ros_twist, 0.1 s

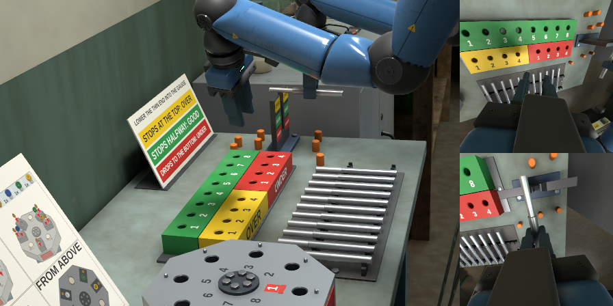R 425 -336 145, 4 1 -100, -7 -100 -1, 14. L 514 9 216, -6 -35 -94, -32 -88 35, 28. Base. Camera 219 1328 681, 22 -90 -37, -98 -21 -8

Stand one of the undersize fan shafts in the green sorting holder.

right_twist: {linear: {x: -0.045, y: 0.120, z: 0.030}, angular: {x: 0.12, y: -0.53, z: 0.44}}
right_gripper: {position: 0.000}
left_twist: {linear: {x: -0.050, y: -0.185, z: 0.040}, angular: {x: -0.47, y: 0.52, z: -0.25}}
left_gripper: {position: 0.028}
cmd_vel: {linear: {x: 0.000, y: 0.000}, angular: {z: 0.00}}
